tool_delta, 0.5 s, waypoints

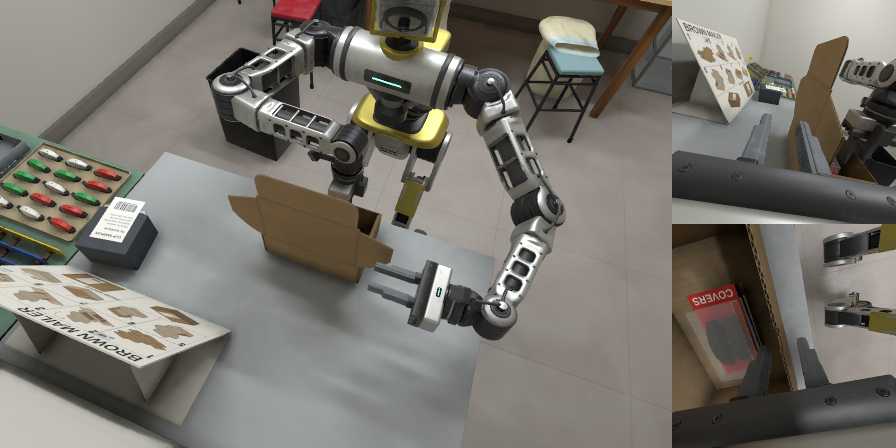R 37 768 568, 0 100 -1, 35 1 94, 32. L 90 650 324, -94 0 35, 35 -3 94, 30. Base. Camera 1630, 2 83 56, 100 -2 0

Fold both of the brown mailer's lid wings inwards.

R500500500500499500468 L500510495500500500500 B500500500
